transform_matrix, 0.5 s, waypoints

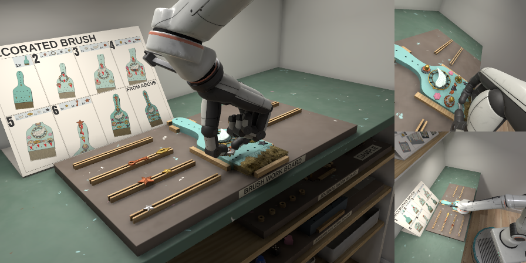R 443 -296 854, 1 1 -100, -41 -91 -1, 6, tips 24 47 155, 26 85 157, 9 64 89, -14 61 79, -31 60 72. Base. Camera 183 320 1205, 44 -80 -41, -89 -46 -4
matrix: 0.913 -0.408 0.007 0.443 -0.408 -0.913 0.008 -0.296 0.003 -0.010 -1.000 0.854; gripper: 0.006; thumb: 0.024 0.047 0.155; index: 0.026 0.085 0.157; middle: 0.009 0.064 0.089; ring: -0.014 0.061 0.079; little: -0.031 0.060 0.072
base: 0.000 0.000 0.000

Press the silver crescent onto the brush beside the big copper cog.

matrix: 0.912 -0.410 0.002 0.438 -0.410 -0.912 -0.003 -0.302 0.003 0.002 -1.000 0.851; gripper: 0.000; thumb: 0.026 0.055 0.151; index: 0.026 0.078 0.154; ring: -0.014 0.062 0.079; little: -0.030 0.060 0.072
